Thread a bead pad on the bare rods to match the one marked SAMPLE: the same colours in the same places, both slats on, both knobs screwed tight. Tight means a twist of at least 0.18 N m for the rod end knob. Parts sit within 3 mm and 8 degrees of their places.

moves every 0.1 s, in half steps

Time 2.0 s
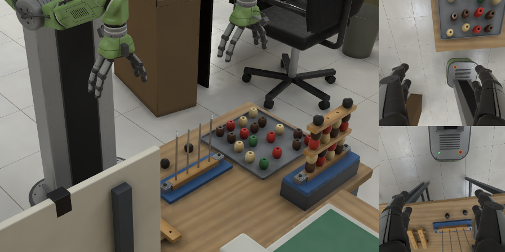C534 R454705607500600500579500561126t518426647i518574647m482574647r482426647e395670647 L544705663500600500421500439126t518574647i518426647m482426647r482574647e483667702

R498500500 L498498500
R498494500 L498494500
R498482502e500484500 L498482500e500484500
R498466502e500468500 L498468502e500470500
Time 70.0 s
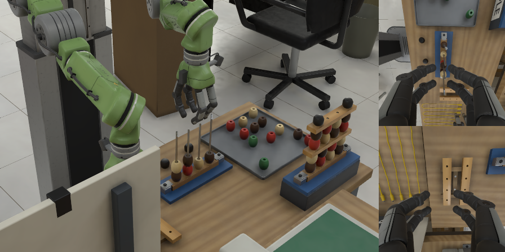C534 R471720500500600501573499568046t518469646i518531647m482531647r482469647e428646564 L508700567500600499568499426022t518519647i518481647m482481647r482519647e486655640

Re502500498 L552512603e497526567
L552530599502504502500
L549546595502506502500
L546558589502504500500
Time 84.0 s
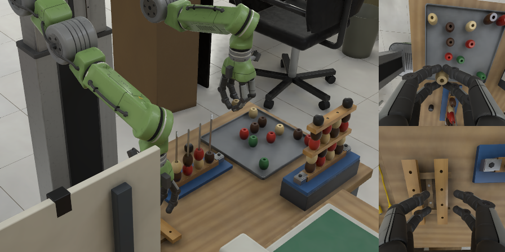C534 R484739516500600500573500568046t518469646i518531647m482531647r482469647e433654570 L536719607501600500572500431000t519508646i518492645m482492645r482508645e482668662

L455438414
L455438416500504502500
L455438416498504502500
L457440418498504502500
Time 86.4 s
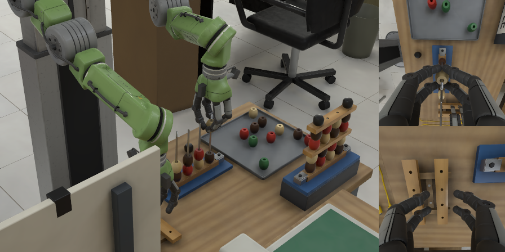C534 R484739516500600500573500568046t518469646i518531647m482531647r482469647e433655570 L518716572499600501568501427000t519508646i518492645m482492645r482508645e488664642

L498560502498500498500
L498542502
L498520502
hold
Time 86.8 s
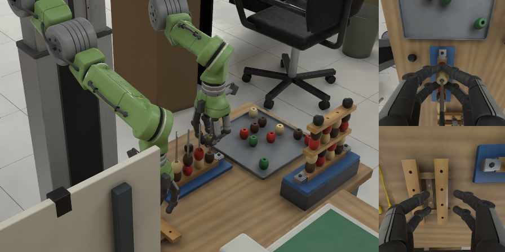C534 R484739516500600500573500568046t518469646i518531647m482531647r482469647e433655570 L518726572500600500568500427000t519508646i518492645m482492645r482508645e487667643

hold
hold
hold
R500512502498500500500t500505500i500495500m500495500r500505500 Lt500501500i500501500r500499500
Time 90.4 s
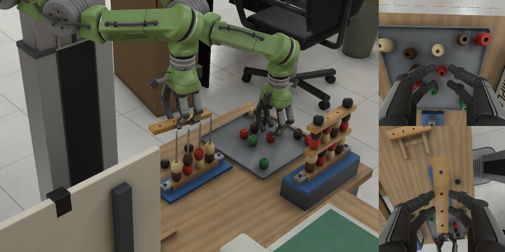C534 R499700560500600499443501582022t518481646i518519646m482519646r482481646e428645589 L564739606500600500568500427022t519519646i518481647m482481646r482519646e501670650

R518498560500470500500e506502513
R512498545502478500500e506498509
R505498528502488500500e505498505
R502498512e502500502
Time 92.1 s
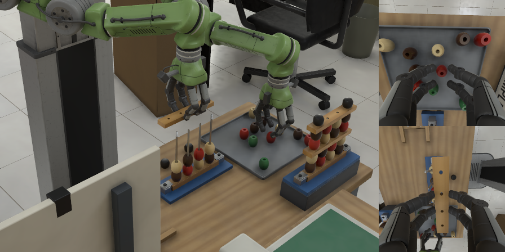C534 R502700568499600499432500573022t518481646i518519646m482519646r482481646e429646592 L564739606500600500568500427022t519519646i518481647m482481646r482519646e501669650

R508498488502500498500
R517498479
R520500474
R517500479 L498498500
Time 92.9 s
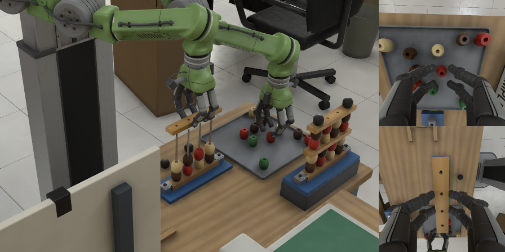C534 R507701562500600500432500573022t518481646i518519646m482519646r482481646e435645589 L564738606500600500568500427022t519519646i518481647m482481646r482519646e501669650

hold
hold
R500500500
R500504500
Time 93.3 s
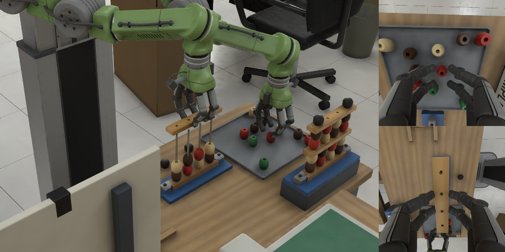C534 R507701562500600500432500573022t518481646i518519646m482519646r482481646e435645589 L564738606500600500568500427022t519519646i518481647m482481646r482519646e501669650

R498508500
R496510503
R496510503
R496510501
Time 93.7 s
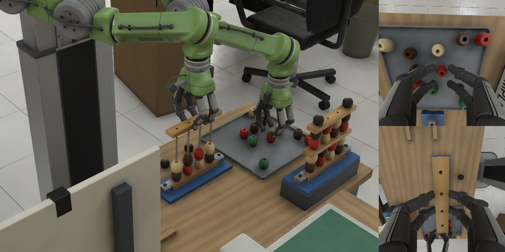C534 R507703562500600500432500573022t518481646i518519646m482519646r482481646e435646589 L564738606500600500568500427022t519519646i518481647m482481646r482519646e501669650

R498510498
R498510500
R498508500
hold
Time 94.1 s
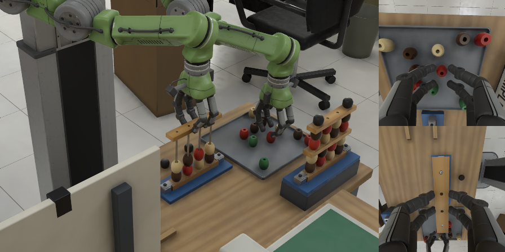C534 R507706562500600500432500573022t518481646i518519646m482519646r482481646e435647589 L564738606500600500568500427022t519519646i518481647m482481646r482519646e501669650

hold
hold
R496504501
R496512501
R498522500
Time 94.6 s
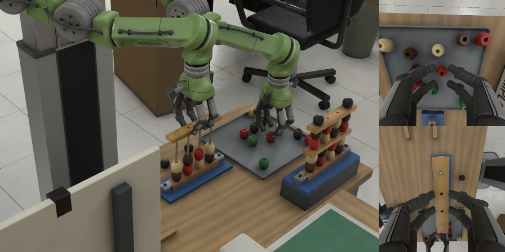C534 R507707562500600500432500573022t518481646i518519646m482519646r482481646e435648589 L564738606500600500568500427022t519519646i518481647m482481646r482519646e501669650

R498532500
R498544500
R498554502
R498554502
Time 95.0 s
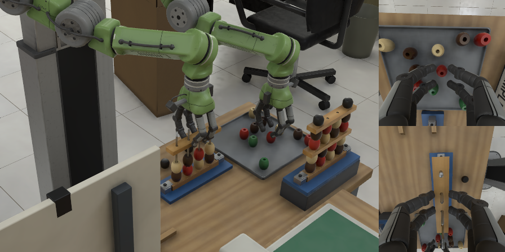C534 R507718562500600500432500573022t518481646i518519646m482519646r482481646e435652589 L564738606500600500568500427022t519519646i518481647m482481646r482519646e501669650

R496550501i500479492m500479492
R496538499
R498524500
R498510500
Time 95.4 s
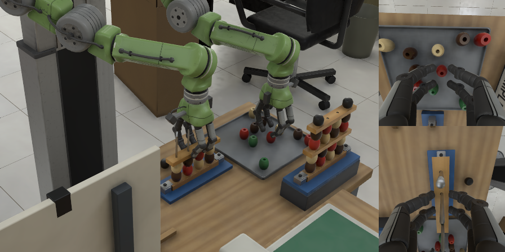C534 R507725562500600500432500573022t518481646i518519646m482519646r482481646e435655589 L564738606500600500568500427022t519519646i518481647m482481646r482519646e501669650

hold
R496500501
hold
Rt500511496i500484494m500484494r500517494 L498500500t500498500i500503500m500502500r500498500
Rt500504499i500494499m500494499r500506499 L498512500t500496500i500505500m500504500r500495500
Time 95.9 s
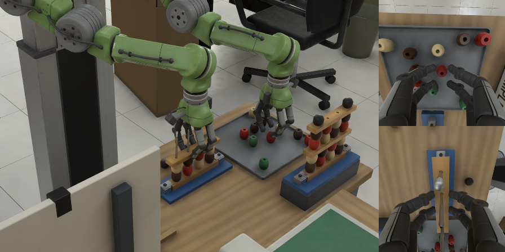C534 R507726562500600500432500573023t518481646i518519646m482519646r482481646e435655589 L564739606500600500568500427020t519518646i518482647m482482646r482518646e501669650

R498496500t500499500i500501500m500501500r500499500 L498524500t500496500i500505500m500504500
Rt500499500i500501500m500501500 L498528498t500496500i500505500m500504500r500495500
R498494500t500498499i500501499m500501499r500499499 L498524500t500496500i500505500m500504500r500495500
R498486500t500498500i500502500m500502500r500498500 L496512501t500496500i500505500m500504500r500495500
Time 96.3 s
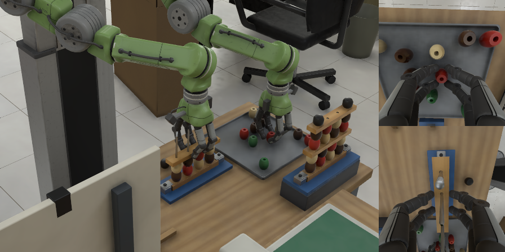C534 R507725562500600500432500573027t518478646i518522646m482522646r482479646e435655589 L564745605500600500568500427008t519512646i518488647m482487646r482512647e502670649

R498470502t500494500i500506500m500506500r500494500 L496502501t500499500i500503499m500502499r500498499
R496444503t500492500i500509500m500509500r500491500 Lt500498499i500505498m500504498r500496498
R496422501t500493500i500507500 Lt500498499i500505498m500504499r500496499
R498412498
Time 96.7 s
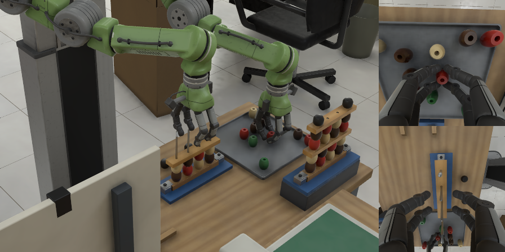C534 R507712562501600500432501573043t518470646i518530646m482530646r482470646e434652589 L564745605500600500568500427003t519510646i518491646m482491645r482509646e502670650

R495412495500504502500
R489434486500514502500 Lr500498499
R481462475500526502500i500501500 Lt500499500
R478480467500534502500
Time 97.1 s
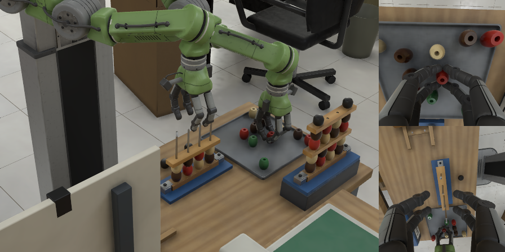C534 R505700558500600500442500582045t518470646i518530646m482531646r482469646e434647588 L564745605500600500568500427001t519509646i518493645m482492645r482508646e502670650

R478490465500538502500e496492489 L498496500
R478496465500538500500t500500501e501492492 L498486500e502504498
R478500469500538500500e494500491 L498472500
R479504471500536500500 L493448497
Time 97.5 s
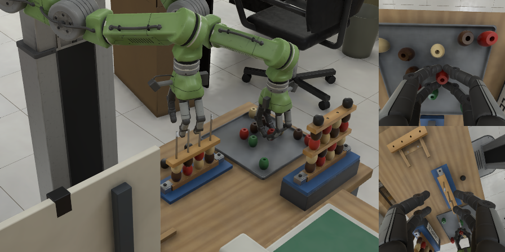C534 R501699551500600500468500595045t518469647i518531646m482531646r482469646e432646586 L564741605500600500568500427001t519509646i518493645m482492645r482508646e501671650

R481502473500536500500 L488424492
R479504473500538500500 L468420477m500501500
R479504473500538500500 L446424461
R481506473500536500500 L435430450t500499500
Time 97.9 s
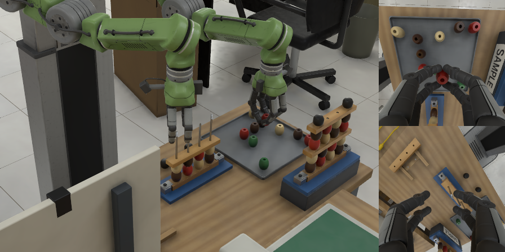C534 R497701545500600501495499600045t518470647i518531646m482531646r482469646e431648584 L556724599501600499568499427001t519509646i518493645m482492645r482508646e498668650

R483508472498536500500 L430434445r500498500
R481508473498536500500 L430436445
R481508475500538500500 L430436445r500497499
R483508474500538500500 L430436445t500498500e492476475
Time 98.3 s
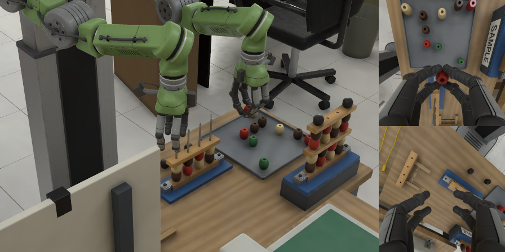C534 R494703539500600501523499597045t518470647i518531646m482531646r482469646e430650583 L542710587501600500568499427000t519509646i518493645m482492645r482508646e494664647

R483508474500536500500 L428438446e493476471
R481510475500536500500 L428438446m500502499
R481512473498538500500 L427442444m500501500
R481512473498538500500 L423452442i500501500r500499500
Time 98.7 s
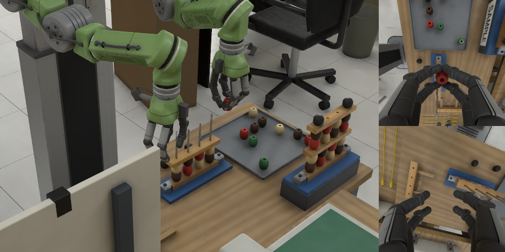C534 R490705533500600500549500587045t518470647i518531646m482531646r482469646e430651581 L527698576501600500568499427000t519508646i518493646m482492646r482508646e491658642

R481512471500536500500 L418462439t499500500i500500501
R478512469500536500500 L416478435m500500501r500500501
R478512465500536500500 L416490435500500502500
R474516458498526500500 L420496437
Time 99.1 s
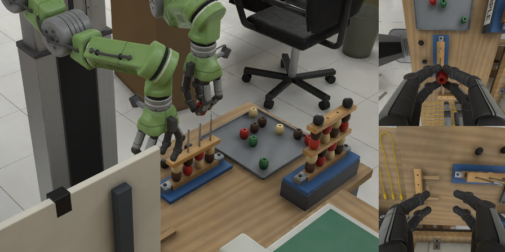C534 R486708525500600501570500571045t518470647i518531646m482531646r482469646e429653578 L509694562501600501568500427000t518508646i518492647m482492647r482508647e488653634

R467522449498516500500 L425500444t500501500i500500499
R458526434 L437506454r500500499
R452530423 L453512465i500499500
R452530423 L472516480
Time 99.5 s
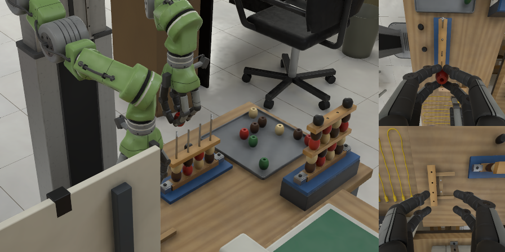C534 R476715510500600501573500568045t518470647i518531646m482531646r482469646e428654572 L497696552500600501568500427001t518509646i518492646m482492647r482508646e484651626

R456528433 L487516494m500500499
R469520451 L496508501
R481510473
R492504489
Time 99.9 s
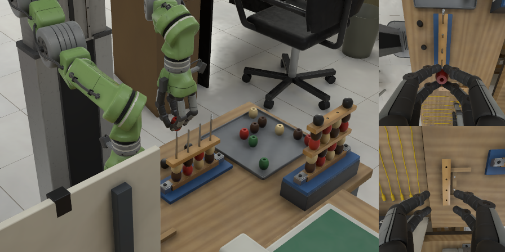C534 R470719501500600501573500568045t518470647i518531646m482531646r482469646e428654565 L496698551500600500568500427002t518509646i518491646m482492646r482508646e484652626

hold
Lt500499500i500501500
hold
hold
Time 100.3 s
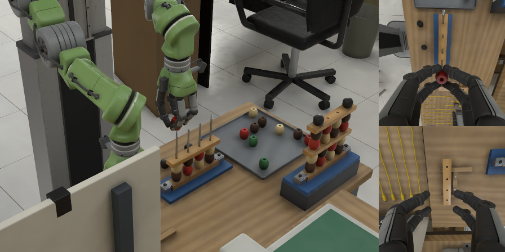C534 R471719500500600500573500568045t518470647i518531646m482531646r482469646e428654565 L496698551500600500568500427001t518509646i518492646m482492646r482508646e484652626

R498498502
hold
L501498504
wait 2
Li500500499
L501500504
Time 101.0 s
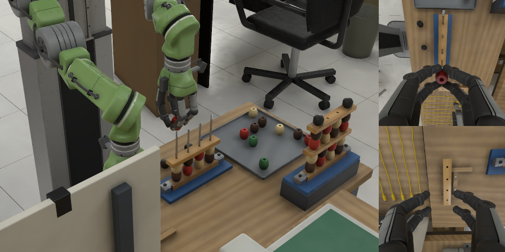C534 R470719500500600500573500568045t518470647i518531646m482531646r482469646e428654565 L496698552500600500568500427001t518509646i518492646m482492646r482508646e484652626

hold
L501504506
L501508506
L501514504
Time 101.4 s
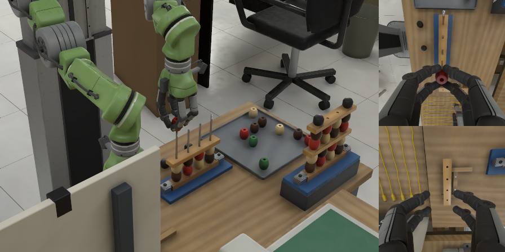C534 R470719500500600500573500568045t518470647i518531646m482531646r482469646e428654565 L496699552500600500568500427001t518509646i518491646m482492646r482508646e484653627

L500524502
L500538502
L500554502
L501574504
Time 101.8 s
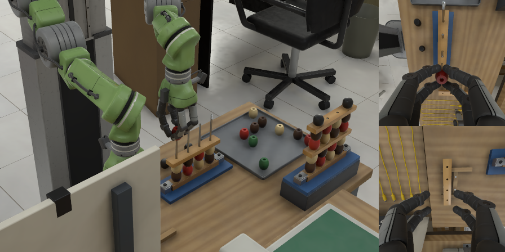C534 R470719500500600500573500568045t518470647i518531646m482531646r482469646e428654565 L496707552500600501568501427001t518509646i518491646m482492646r482508646e484656627

L499574504
L499556504
L499536504i500500501
hold
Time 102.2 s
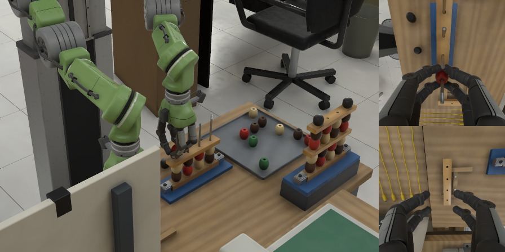C534 R470719500500600500573500568045t518470647i518531646m482531646r482469646e428654565 L496720552500600501568501427001t518509646i518491646m482492646r482508646e484660628

hold
hold
hold
Lt500501500i500499500m500499501r500501501
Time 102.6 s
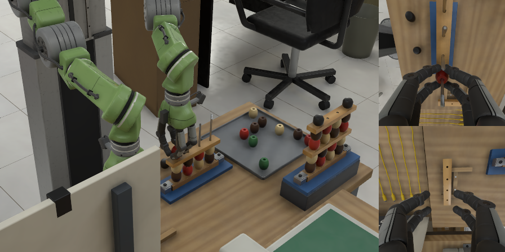C534 R470719500500600500573500568045t518470647i518531646m482531646r482469646e428654565 L496720552500600500568500427001t518509646i518491647m482492646r482509646e484660628

Lt500505500i500496500m500495501r500505501
Lt500509500i500491500m500491500r500509500
L500498502t500509500i500491500m500491500r500509500
hold
